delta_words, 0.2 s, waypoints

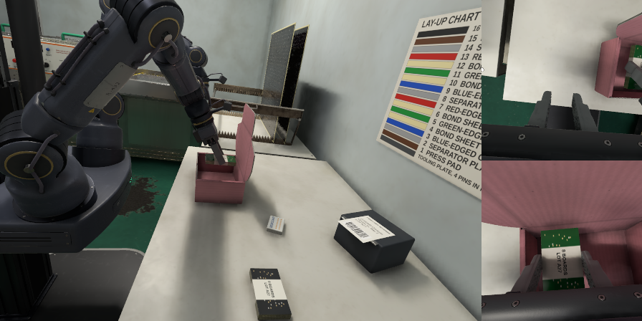R -23 306 768, 49 87 7, 14 0 -99, 56. L -109 240 951, 20 97 -14, 16 -18 -97, 30. Base. Camera 392, 5 37 93, 99 -14 0

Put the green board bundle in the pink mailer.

R down 53 ccw 1 close 4 L near 1 tipaway 1 tipright 1 B500500500
